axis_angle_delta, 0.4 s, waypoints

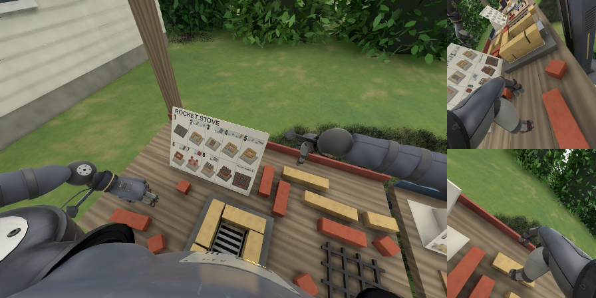R 515 -210 982, -1 0 -100, 99 -16 -1, 66, tips 15 6 124, 24 87 125, 6 87 126, -10 40 66, -21 39 60. L 238 355 887, 0 0 -100, -14 99 0, 65, tips 15 -7 124, 24 -87 125, 6 -87 125, -10 -41 66, -21 -39 60. Base. Camera 123 15 1466, 59 12 -80, 21 -98 0

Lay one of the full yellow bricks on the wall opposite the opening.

right position: -0.8 -8.3 -11.6; rotation: -0.60 -0.70 -0.38 0.1; gripper: 6.6; thumb: 0.0 0.1 0.0; index: 0.0 0.0 0.0; middle: 0.0 0.0 0.0; ring: 0.0 0.0 -0.1; little: 0.0 0.0 0.0
left position: 0.0 0.0 -0.1; thumb: 0.0 0.0 0.0; index: 0.0 0.0 0.0; middle: 0.0 0.0 0.0; ring: 0.0 0.0 0.0; little: 0.0 0.0 0.0
base: 0.0 0.0 0.0
